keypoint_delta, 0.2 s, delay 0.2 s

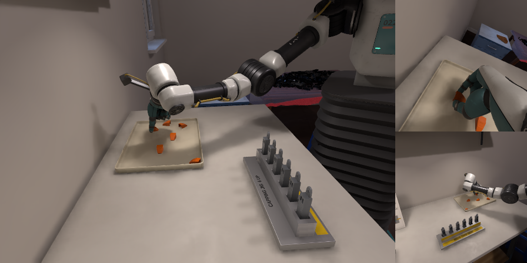R -167 325 715, -28 96 1, 0 -1 100, 7, tips 15 32 124, 15 63 125, 7 45 62, -10 44 55, -22 42 51. Base. Camera 366, -2 44 90, 100 4 0

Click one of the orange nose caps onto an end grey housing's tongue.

R499506500501500506501500493t501514496i502486496m500500501r500500500l501499501 B500500500
